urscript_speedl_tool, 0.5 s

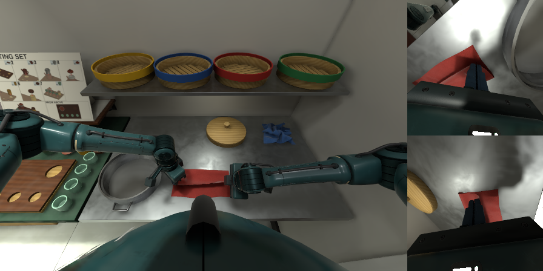R 108 554 283, -9 90 43, -5 42 -90, 2. L -116 552 286, 0 100 1, -71 0 71, 1. Base. Head 0 46. Camera 611, 0 72 70, 100 0 0

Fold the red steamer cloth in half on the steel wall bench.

speedl(in_tool([0.001, 0.060, 0.032, 0.15, 0.05, -0.01]), a=5) # right
rq_move(255) # right
speedl(in_tool([0.029, -0.025, 0.063, 0.00, 0.00, -0.01]), a=5) # left
rq_move(252) # left
set_base([0.000, 0.000, 0.000])
set_head([0.00, 0.00])
